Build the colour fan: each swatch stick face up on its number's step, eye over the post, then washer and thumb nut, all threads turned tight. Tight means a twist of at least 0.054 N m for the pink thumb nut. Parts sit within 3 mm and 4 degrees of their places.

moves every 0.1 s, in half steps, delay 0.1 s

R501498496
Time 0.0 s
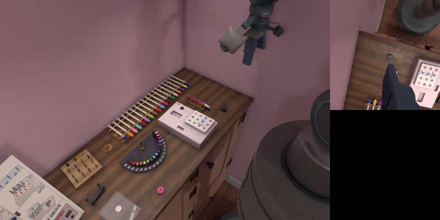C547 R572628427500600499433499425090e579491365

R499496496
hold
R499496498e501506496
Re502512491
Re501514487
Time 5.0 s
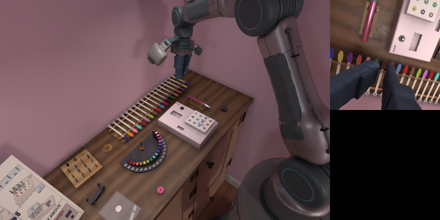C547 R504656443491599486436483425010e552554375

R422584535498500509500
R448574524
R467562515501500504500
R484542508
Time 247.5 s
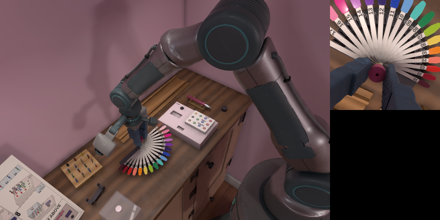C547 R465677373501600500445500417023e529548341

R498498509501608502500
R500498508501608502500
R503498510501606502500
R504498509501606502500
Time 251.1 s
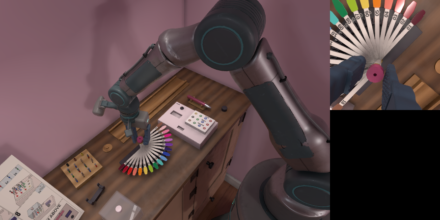C547 R463677376500600500401500516031e528549343

R505498486500394500500
R507498488500394500500
R512498489500394500500
R514496490500392500500
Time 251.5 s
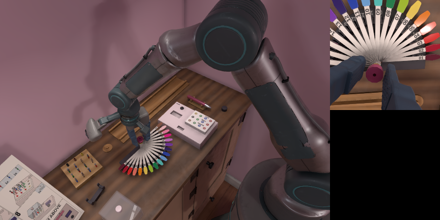C547 R464677373500600500418500443031e528549341

R514496492500392500500
R515496496500394500500
R516498498499394498500
R517498502501394498500
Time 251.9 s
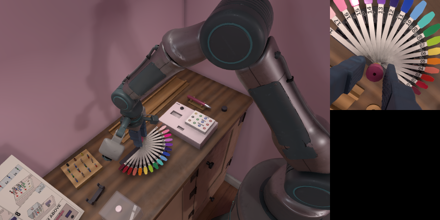C547 R466676372499600500482500402031e530547341

R516498504502392499500
R514498507500392500500
R514498507500394500500
R513498509502394499500
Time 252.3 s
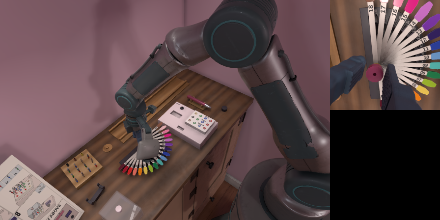C547 R469677372500600500556500417031e531546341

R509496512502394499500
R505496513502394499500
R504498514502394499500
R504498514502392499500
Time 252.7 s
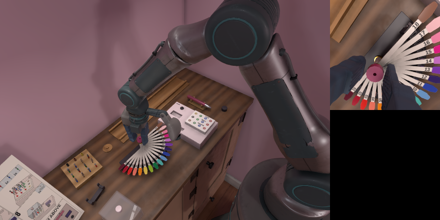C547 R471677375499600500598500479031e532546342

R501498512502394499500
R499498511502406499500
R496498507502422499500
R495496503502446499500
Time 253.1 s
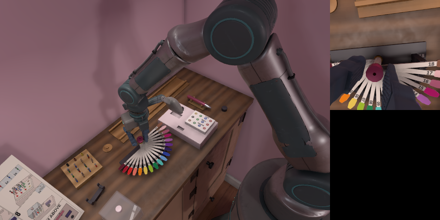C547 R470677377500600500586500551031e532547343

R496498499500468500500
R499498496500484500500
R501498498500496500469
hold
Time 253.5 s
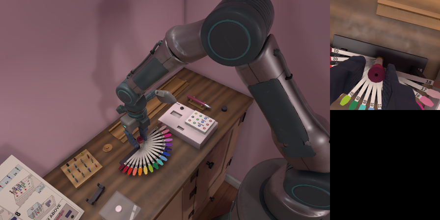C547 R469677378501600500568500574031e531548344

hold
hold
hold
hold
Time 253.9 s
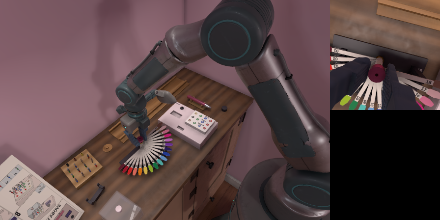C547 R469677378501600500568500573023e531548343

hold
hold
R502496499501510502500
R503496497501522502500
R505498497499544502500
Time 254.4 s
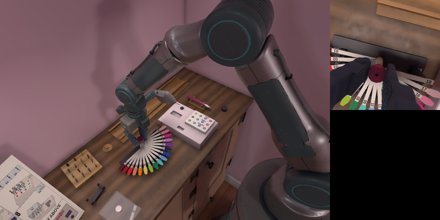C547 R469677378501600500570499572023e531548343

R505498495499564502500
R506496492498586501500
R506498490498598501500
R503498489499604502500
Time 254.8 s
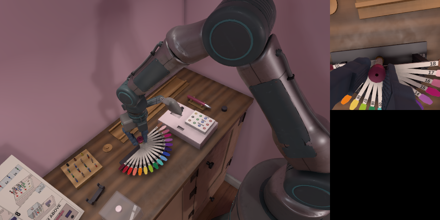C547 R470677377501600501594499535023e531547343

R501498489499606502500
R499498490497608503500
R497496490497608503500
R496498491499606502500
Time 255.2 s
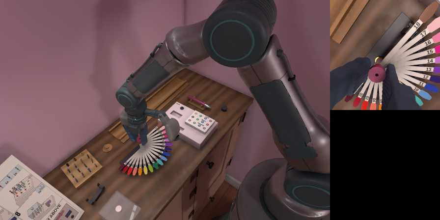C547 R470677374501600500592499460023e531547342

R494496493499606502500
R493496496499606502500
R493496496499608502500
R491498498501608502500
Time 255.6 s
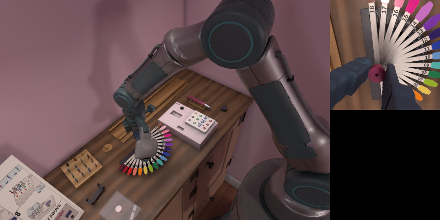C547 R468677373501600500538499407023e530547341

R492498500501606502500
R492496502501606504500
R493496504501606504500
R495496505501606502500
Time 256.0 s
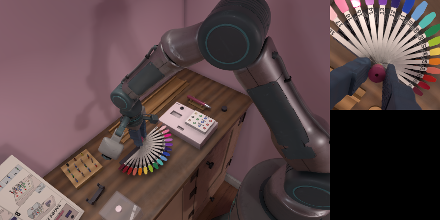C547 R466677373501600500462500408023e529548341

R496496507501608502500
R498496509501608502500
R501496510501606502500
R503496510501606502500
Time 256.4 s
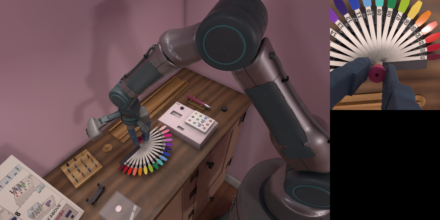C547 R464677374500600500408500461023e528549342

R503498510500608500500
R507498511500608500500
R508496508501606502500
R510498508500606500500
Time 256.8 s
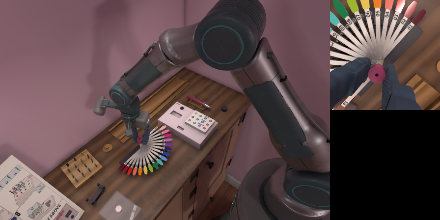C547 R464677377500600500407500537023e528549343

R510498506500606500500
R512498505500606500500
R513496503500604500500
R513496501500594500500
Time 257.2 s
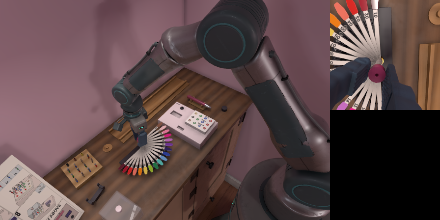C547 R466677378500600500459500591023e529549344

R510496499500578500500
R508496498499556498500
R506496498499534498500
R504496499500516500500
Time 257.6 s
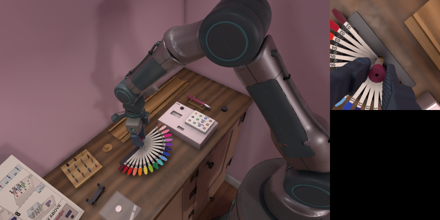C547 R468677378500600500515500599023e530548344

hold
hold
R502496499500498500510
R502496499500500500507
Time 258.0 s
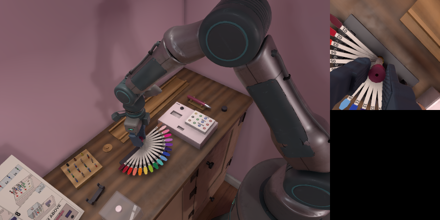C547 R468677378500600500522500597023e530548344

hold
hold
R502498499500498500500
R502498501500490500500
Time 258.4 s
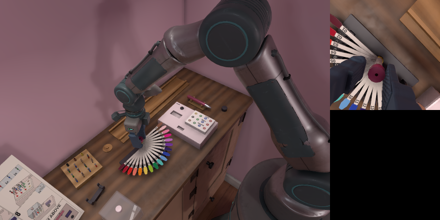C547 R468677379500600500522500597030e530548344

R501498504500478500500
R497498505500456500500
R494498502500434500500
R491498498500414500500
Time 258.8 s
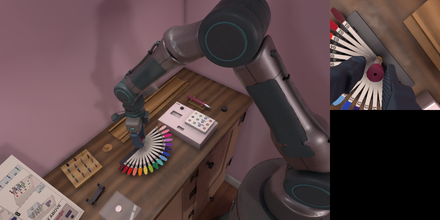C547 R467677379501600500506500600030e530549344

R491496496500402500500
R490498494500396500500
R491498490501394502500
R493498487501394502500
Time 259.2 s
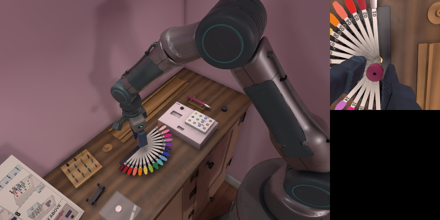C547 R465677379501600500442500581030e528550344

R495496487501394502500
R498498486500392500500
R501498487500392500500
R505498486500394500500
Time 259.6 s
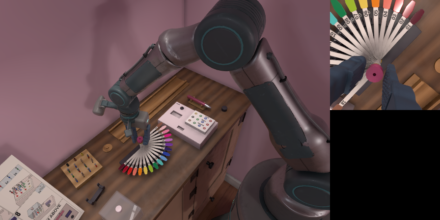C547 R463677376500600500402500517030e528550343

R507496486500394500500
R509496487500394500500
R510496489500394500500
R512498491500394500500
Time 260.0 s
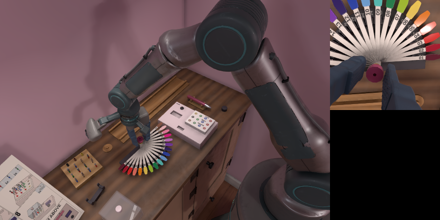C547 R464677373500600500418500443030e528549341

R513498493500394500500
R515498496500394500500
R516498498500394500500
R516498500499394498500
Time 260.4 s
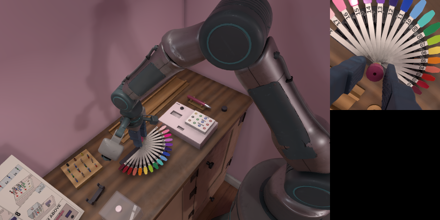C547 R466677372499600500480500402030e530547341

R515496502501396498500
R514496505502408499500
R512498505500422500500
R506498507500446500500
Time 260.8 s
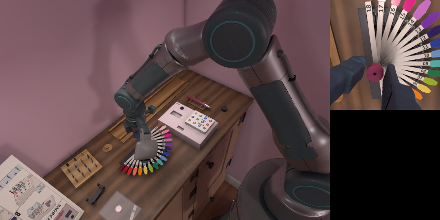C547 R469677372500600500551500414030e531547341

R502498508500466500500
R501498504500484500500
R502498501500496500469
hold
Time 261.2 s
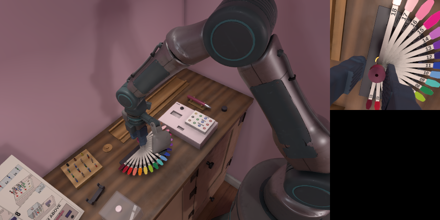C547 R469677374500600499574500432030e531547342

hold
hold
hold
hold
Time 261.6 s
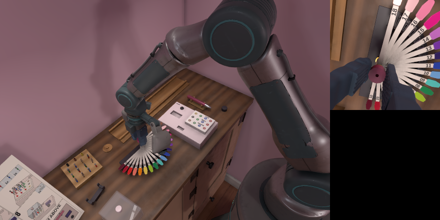C547 R469677374500600499573500432022e531547342

R501496498502510499500
R501496498502524499500
R499496496500544500500
R497496495501562502500
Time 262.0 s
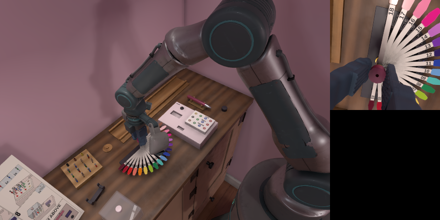C547 R469677374501600500568499427022e531547341

R495496495501574502500
R495496495501578502500
R493496498501580502500
R493496498501580502500
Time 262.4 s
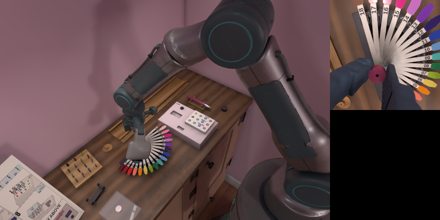C547 R468677373500600500524500403022e530547341

R494496500501580502500
R494496502501580502500
R494496502501580502500
R495496503500580500500
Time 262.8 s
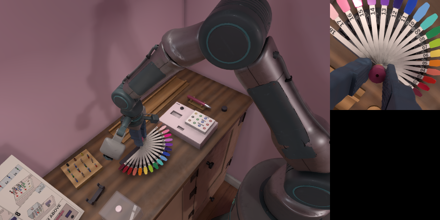C547 R466677373500600500466500406022e529548341

R495496505500580500500
R495496505501580502500
R498496507501580502500
R498496507501580502500
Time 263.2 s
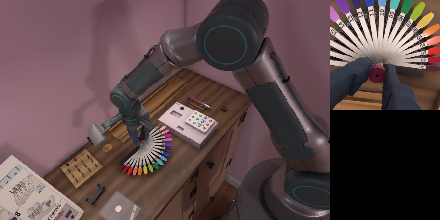C547 R465677374500600500420500440022e529549342

R498496509500580500500
R500496508500580500500
R502496508501580502500
R502496508501578502500
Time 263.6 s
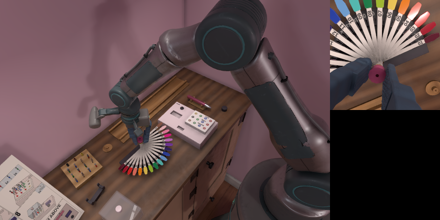C547 R464677375500600500400500494022e528549343

R504496509500578500500
R506496509500580500500
R506496509500580500500
R508496506500580500500
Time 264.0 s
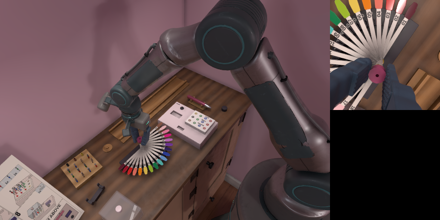C547 R465677377500600500413500550022e528549343

R508496506500576500500
R509496504500570500500
R507496504500554500500
R507496502500536500500
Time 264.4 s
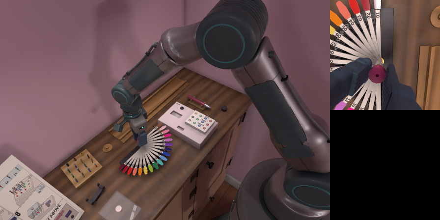C547 R466677378500600500452500588022e529549344

R504496501498518501500
hold
R502498499500500500500
hold
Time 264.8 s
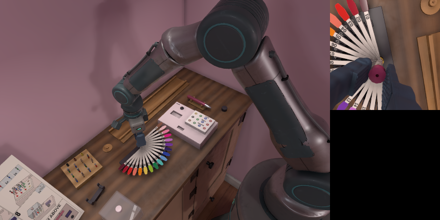C547 R466677378500600500467500594022e529549344

hold
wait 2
R502498501500500500512
hold
hold
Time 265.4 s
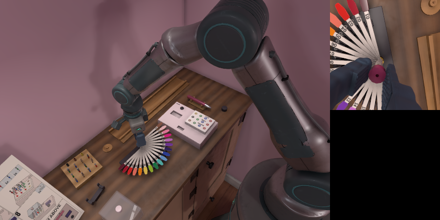C547 R466677378500600501466500594022e529549344

R504498499
R504496499
R502496501
R500494506
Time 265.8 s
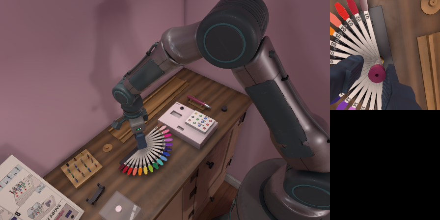C547 R466677378500600501466500594034e529549344

R501490504
R502480501500500500536
R504466499
R502452499
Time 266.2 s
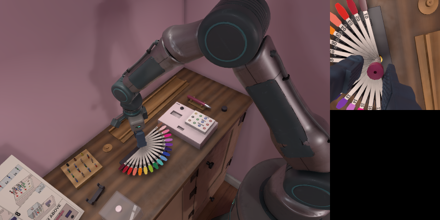C547 R466674379500600501466500594034e530549344

R502438499
R502430499
R502428499
R502432499
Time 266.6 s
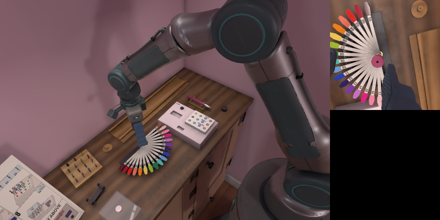C547 R466662379500600501466499594070e535544341

R504442499
R504452499
R502468499
R502480499
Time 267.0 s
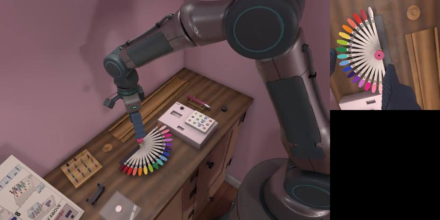C547 R466651379500600501466499594070e539541338

R502490499
hold
hold
hold
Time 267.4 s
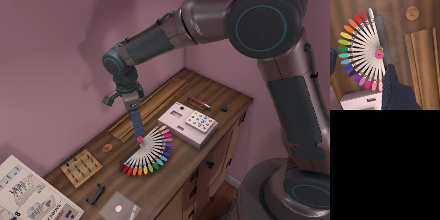C547 R466649379500600501466500594070e540541338

hold
hold
hold
hold
